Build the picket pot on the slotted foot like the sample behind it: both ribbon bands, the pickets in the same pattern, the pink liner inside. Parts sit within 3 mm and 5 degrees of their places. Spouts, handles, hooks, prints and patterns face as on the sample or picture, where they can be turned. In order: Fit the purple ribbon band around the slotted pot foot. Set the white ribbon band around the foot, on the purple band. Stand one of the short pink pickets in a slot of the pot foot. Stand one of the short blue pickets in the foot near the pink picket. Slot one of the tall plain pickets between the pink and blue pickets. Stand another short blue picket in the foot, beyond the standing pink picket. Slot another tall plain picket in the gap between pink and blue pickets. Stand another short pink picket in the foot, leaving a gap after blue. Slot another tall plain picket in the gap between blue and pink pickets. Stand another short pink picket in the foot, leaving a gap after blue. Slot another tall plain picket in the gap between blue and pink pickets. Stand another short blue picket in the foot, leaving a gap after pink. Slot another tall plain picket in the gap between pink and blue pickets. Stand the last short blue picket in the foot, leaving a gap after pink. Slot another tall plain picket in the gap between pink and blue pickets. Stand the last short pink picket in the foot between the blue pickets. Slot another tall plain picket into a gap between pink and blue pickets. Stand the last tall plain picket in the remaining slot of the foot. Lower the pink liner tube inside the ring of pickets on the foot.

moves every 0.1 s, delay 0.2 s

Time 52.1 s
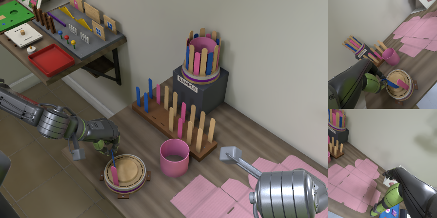C547 R554654329501600500571500571096t515488623i521606624m504606625r487607622l472604602e539649249 L461716408510599506414512450000t515461624i517449625m506455563r490457556l478458551e366667428

L490503495
L492504496
L494504498
L496503499
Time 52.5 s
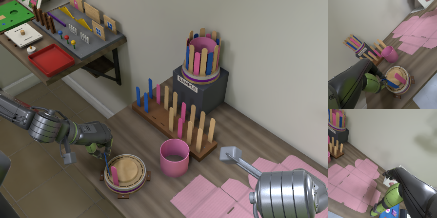C547 R554654329501600500571500571096t515488623i521606624m504606625r487607622l472604602e539649249 L456717406510599506414512450000t515461624i517449625m506455563r490457556l478458551e361667426

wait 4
L499501500
hold
hold
hold
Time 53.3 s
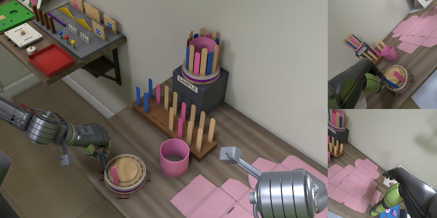C547 R554654329501600500571500571096t515488623i521606624m504606625r487607622l472604602e539649249 L455718405510599506414512450000t515461624i517449625m506455563r490457556l478458551e360667426

L500502500
L500503501
L500505502
L500506502
L500505501
hold
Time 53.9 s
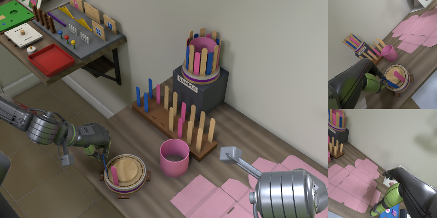C547 R554654329501600500571500571096t515488623i521606624m504606625r487607622l472604602e539649249 L455719406510599506414512450000t515461624i517449625m506455563r490457556l478458551e360668426

hold
L500505500499501501500
L500510500498502501500
L500513500
